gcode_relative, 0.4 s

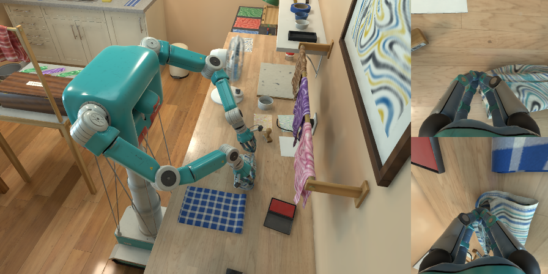R 593 -50 951, 50 15 -86, -62 75 -23, 3, tips 0 -5 126, 6 0 127, 0 11 123, -9 0 124. L 581 144 952, 51 -8 -86, 62 -66 42, 0, tips 0 5 125, 6 0 125, 0 -8 125, -6 0 122. Base. Camera 582 -909 2011, -16 71 -69, 98 22 -1

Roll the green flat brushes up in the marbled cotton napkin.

T1 G91 G1 X-17.7 Y-1.4 Z-0.3 A-1.0 B2.5 C0.4 S0.0
T2 G91 G1 X-19.3 Y-1.2 Z0.1 A0.6 B2.4 C0.1 S0.0
